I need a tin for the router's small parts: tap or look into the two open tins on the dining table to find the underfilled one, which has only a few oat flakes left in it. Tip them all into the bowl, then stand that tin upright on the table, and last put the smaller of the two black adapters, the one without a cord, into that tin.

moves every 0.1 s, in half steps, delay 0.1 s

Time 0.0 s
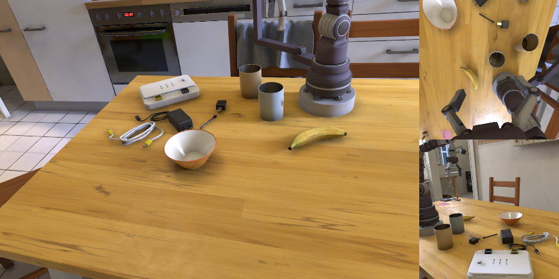C535 R534560459493600506490494599092e575525480

hold
R500502498500502500500
R503512488498508496500
R507528471493518491500
R512550452490530483500
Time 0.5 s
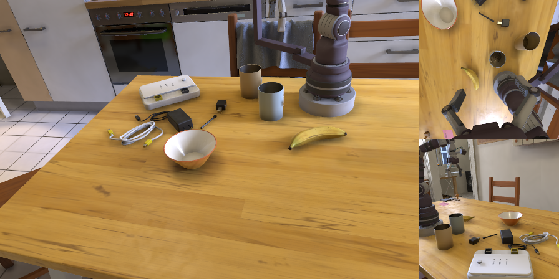C535 R534561458494600505493495600092e575525480

R519574439492544481500
R527596436500560480500
R531614444510570485500
R534626466522576495500
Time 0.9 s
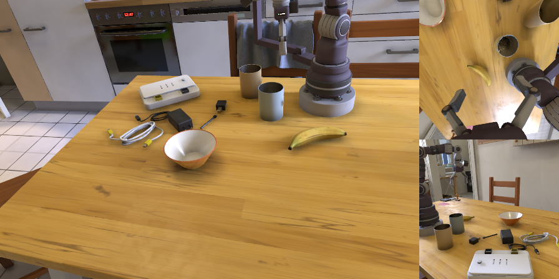C535 R538575448507600502521497598092e572526477

R532630496534576512500
R524624529546572531500
R509604561552560548500
R496576581554542560500
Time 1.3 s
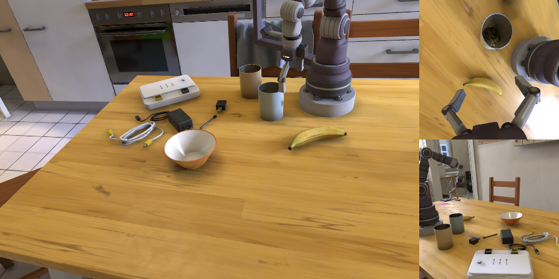C535 R543597448503598520563482576092e569528470

R481544589551526568500
R469514580543512569500
R466494565534502560500
R471486544524496547500
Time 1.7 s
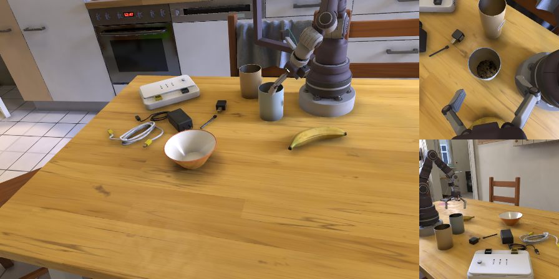C535 R540605462472583549579491560092e570530463

R481486524516496530500
hold
hold
hold
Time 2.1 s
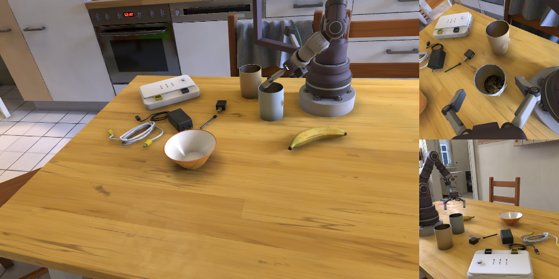C535 R536603467457572555579500561092e571531460

R498506502
R489538511500498500500
R482572520e476536453
R479588525
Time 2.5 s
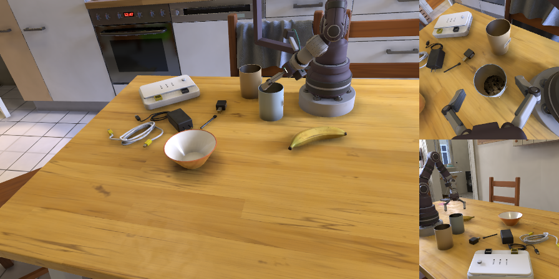C535 R535607468457572555578500562092e570532458

R481582524
R486558516498498498500
R493534509
hold
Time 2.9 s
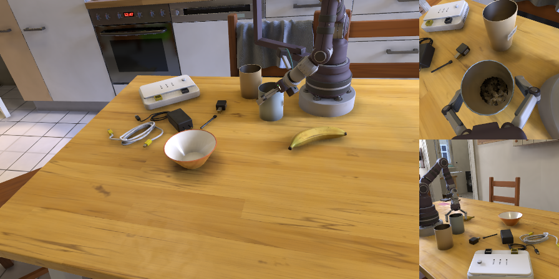C535 R532620471457572554578500562092e564541449

R500504502500500500500
hold
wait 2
R500500500500500500468
hold
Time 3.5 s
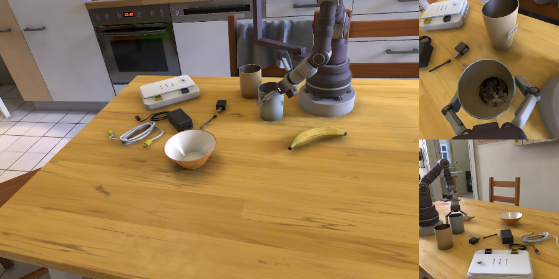C535 R532621472457572554578500563092e563542448

hold
hold
hold
hold
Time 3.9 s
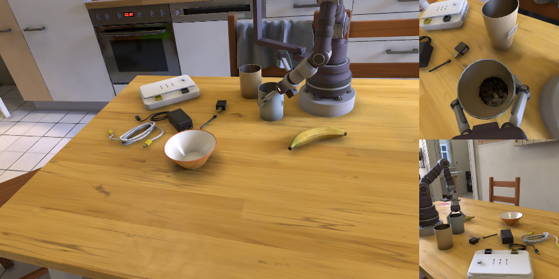C535 R532621472457572554578500563075e563542448

hold
hold
hold
hold
R498466498
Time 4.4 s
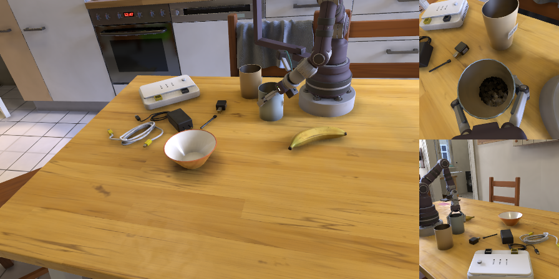C535 R532621472457572554578500563075e563542448

R496432497500498502500
R485400492499496506500
R470394482497492510500
R439414465494488519500
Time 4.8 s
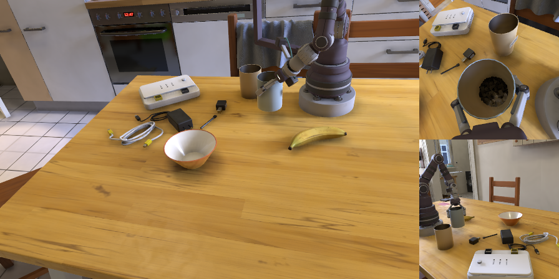C535 R530609470454572553577502564075e567535455

R411444450489480526500
R392470439486474530500
R385484435482470532500
R385490433478470531500
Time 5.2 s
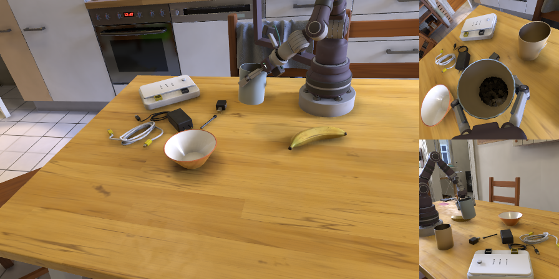C535 R515599462439568542568516572075e568532459

R387490433473470529500
R391490433471470528500
R395492434469470524500
R405492433466470522500
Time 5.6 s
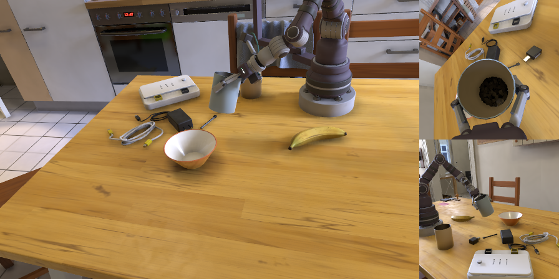C535 R496598450423561520550538578075e562536456

R415492434464472518500
R431492432462474517500
R447494432459476513500
R467496429457478511500
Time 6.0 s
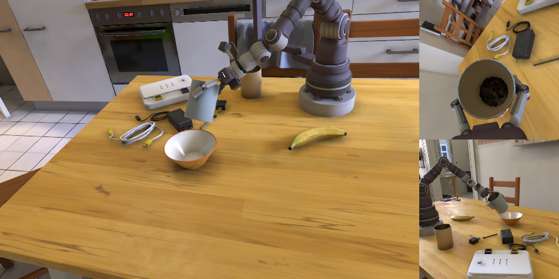C535 R482597439416554495533559574075e555541456

R481498428457480507500
R487502427454484504500
R489508427454486502500
R485512425454486500500
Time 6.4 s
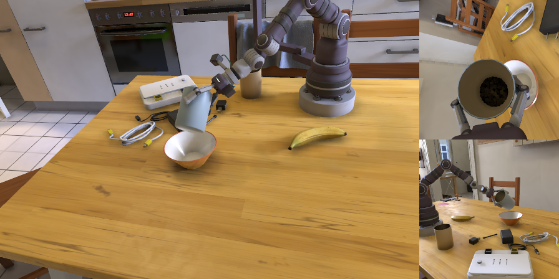C535 R478597426416546472523577559075e551544456

R481516426453486498500
R477520426453488494500
R473522427455488491500
R471522429454488489500
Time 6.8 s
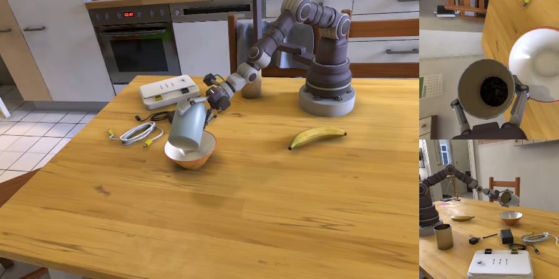C535 R474600413419537455521590537075e546552454

R472522433458488489500
R479516456471492491500
hold
R497504494
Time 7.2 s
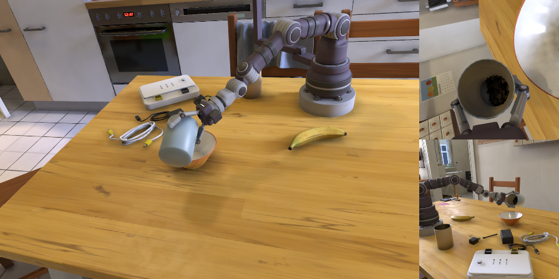C535 R470603403424531443524595518075e540565454

hold
hold
hold
hold
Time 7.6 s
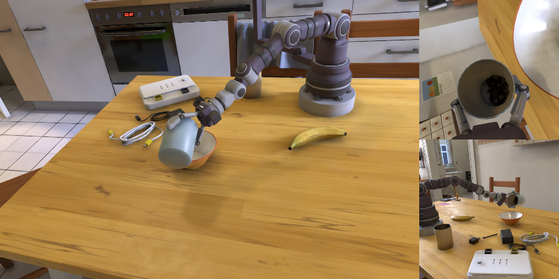C535 R470604403424530442525595518075e540566454

hold
hold
hold
hold
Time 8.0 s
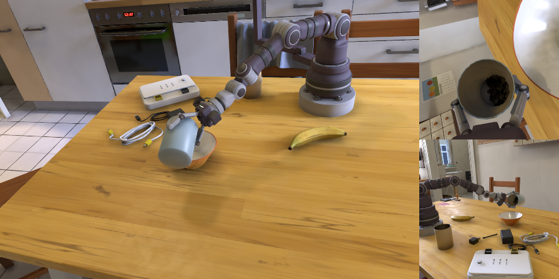C535 R470604403424530442525595518075e540566454

hold
R500500498485504494500
R498500498472506489500
R498500502462508486500
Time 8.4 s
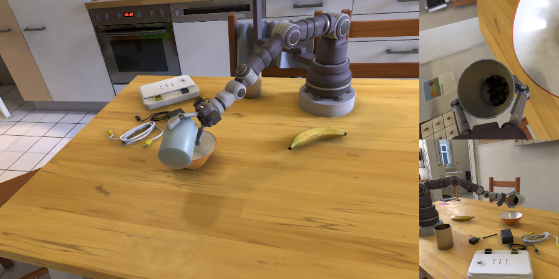C535 R470604403424529442527595513075e540566454

R497498506460508485500
R497496510460506485500
R497490512460506485500
R500484514460506485500
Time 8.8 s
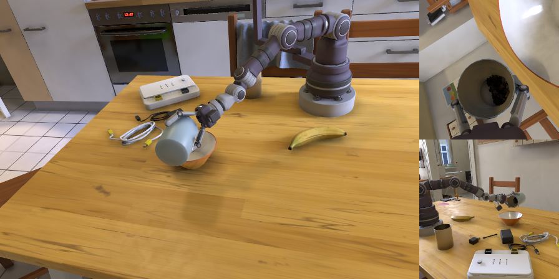C535 R469603404424522439535593489075e538568456

R500480514460504485500
R500482514462502484500
R497482512464502486500
R499484512466502486500
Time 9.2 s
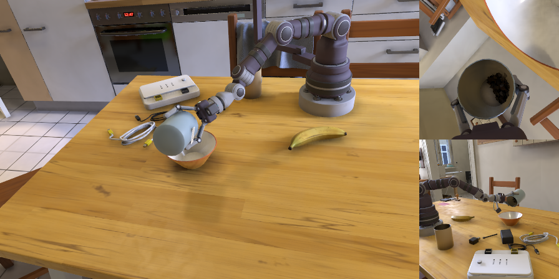C535 R469600406424514436543584467075e537567459

R497484512468502488500
R499484510468500488500
R499486510468500488500
R499486512468500486500
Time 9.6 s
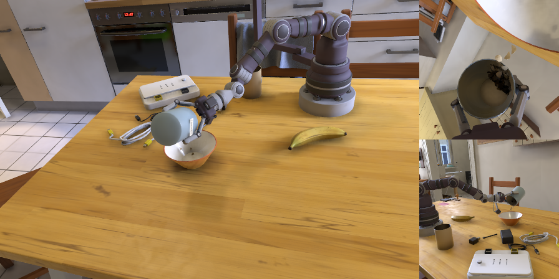C535 R469597408424507435549572451075e535566462

R499488512468498486500
R499486512470498486500
R499488510470498486500
R499488512470498486500
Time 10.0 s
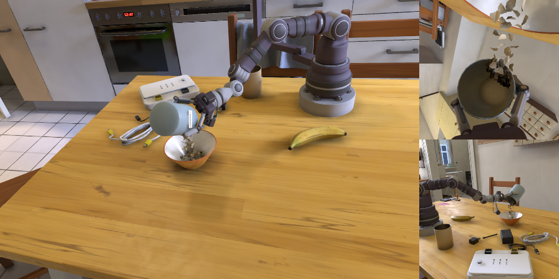C535 R469595410425501434555556439075e534567465

R499490510470498487500
R499492508479498492500
hold
hold
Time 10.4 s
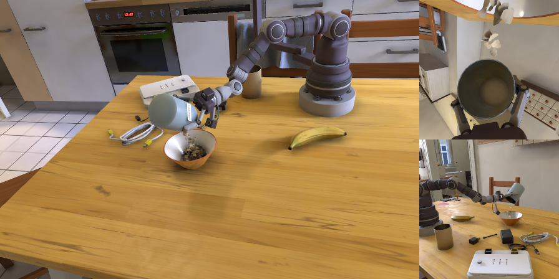C535 R469593412426496433559542432075e533568467

hold
hold
hold
hold
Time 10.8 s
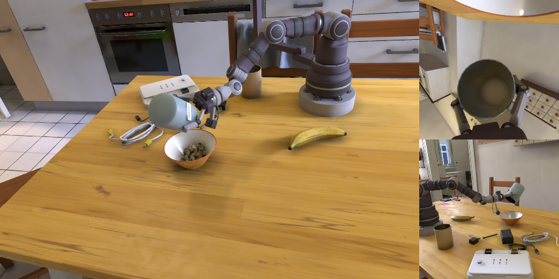C535 R469593412426496433560542432075e533568467

hold
hold
R504498500515502506500e500486504
R506496501532502512500
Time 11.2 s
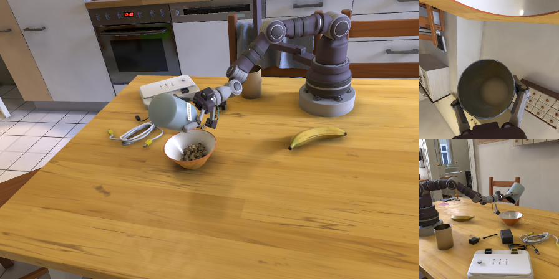C535 R469593412426496433559542432075e533568467

R506494501547502520500
R506492501553502524500
R508492501557502525500
R508492499557500525500
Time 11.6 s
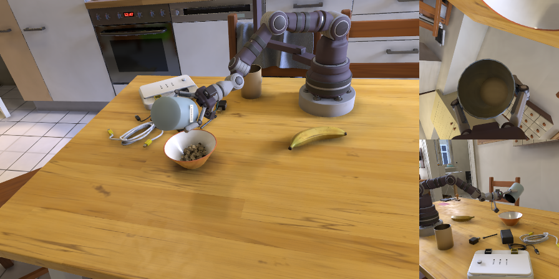C535 R470592412425505434552566446075e534562467

R508490499559498525500
R508492501559498525500
R508492501559496523500
R508492501559494523500
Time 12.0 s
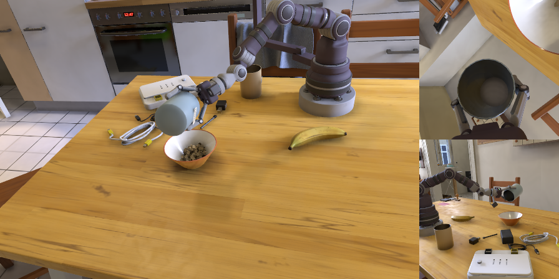C535 R471591412424517437540588475075e538555464

R508490501559490523500
R508494501559490521500
R509508507559492521500
R508522515559496519500
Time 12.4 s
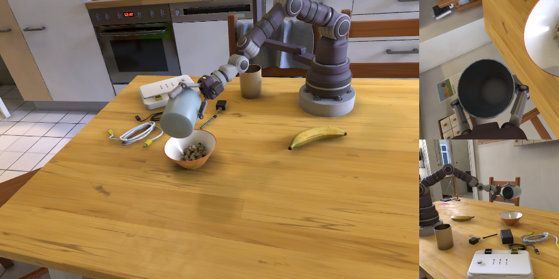C535 R473590412424529442528595511075e542550461

R507530523560500517500
R507532527562502515500
R508526529562502513500
R508518529562502511500
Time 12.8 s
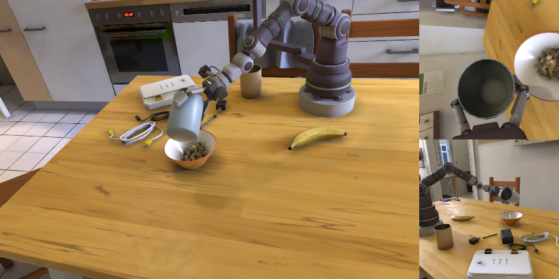C535 R474595416421541454518587546075e545548457

R512510533563502506500
R521506538565504502500
R538504546564506496500
R555504554562510493500
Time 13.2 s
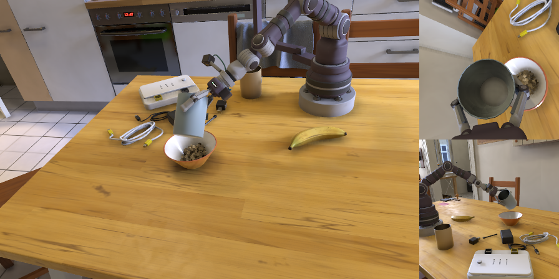C535 R477597422419552474516564575075e550547454

R574508562561514487500
R587510570558518481500e546468498
R600510574555518475500
R604516576551518472500
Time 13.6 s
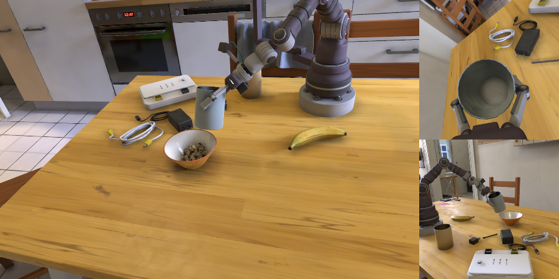C535 R490598434422563501527531591075e558541452

R593540567543516473500
R575566553531512476500
R550586534520508483500
R528592519
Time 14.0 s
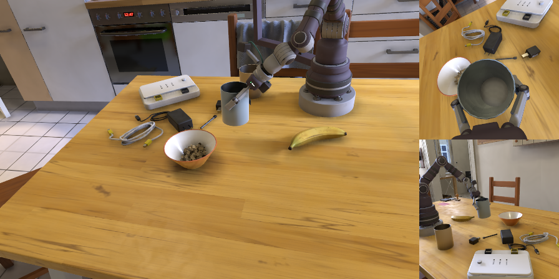C535 R505606445434571524537504593075e563539452

R513580508503502496500
R504560503
R502538500
R500520500
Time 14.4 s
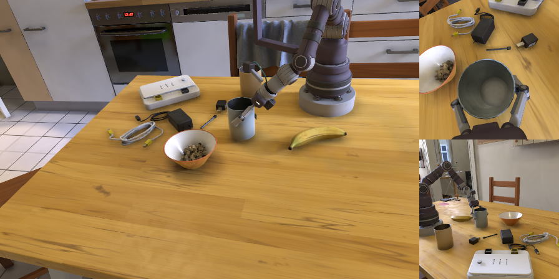C535 R507619446436572527539500592075e561546446

R500508498
hold
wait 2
R500500500500500500517
hold
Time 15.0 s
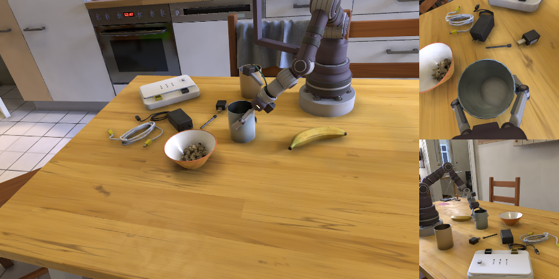C535 R507621446436572527539500592075e560548445

hold
hold
hold
hold
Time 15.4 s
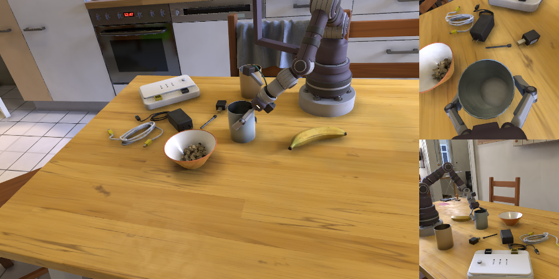C535 R507621446436572527539500592091e560548445

hold
hold
R506468499
R510436497500502500500
R510412503500510498500
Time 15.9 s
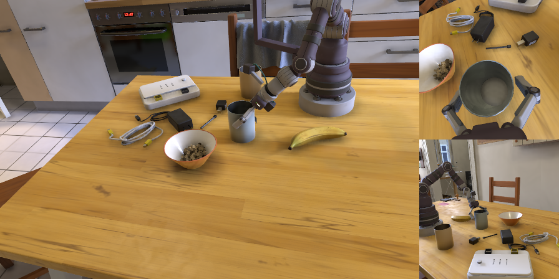C535 R508618446436572527539500592092e560547446

R506414513500520498500
R497442527500530496500
R486476536500538496500
R481502543498542496500
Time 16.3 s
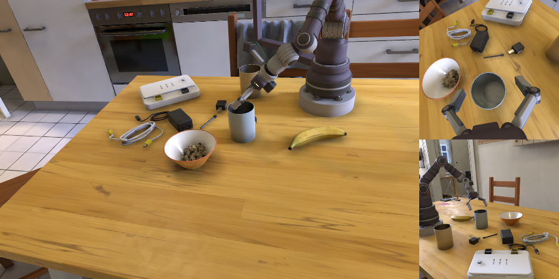C535 R509605449441573534550500587092e564539451

R478514547498544496500
R477518545498544496500
R477518545498544496500
R477518545496544497500
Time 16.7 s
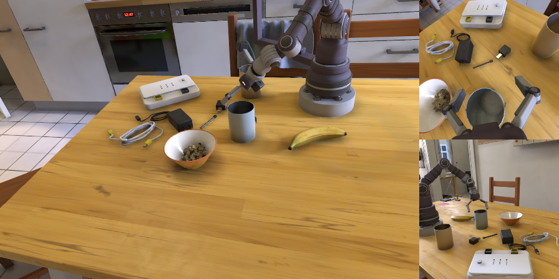C535 R505607456454575547571500571092e559542451

R477516545496542497500
R479516545496542497500
R479516545496542498500
R477518545496544498500
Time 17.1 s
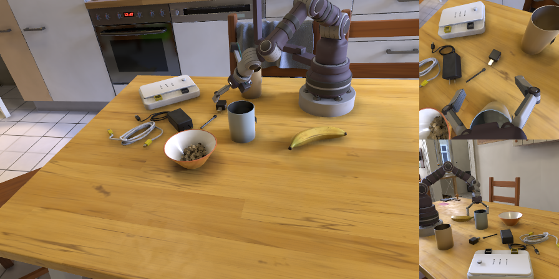C535 R501610464469577555587499550092e552547451

R477518545496544498500
R477518543496544498500
R479516543494542499500
R477518543494542499500
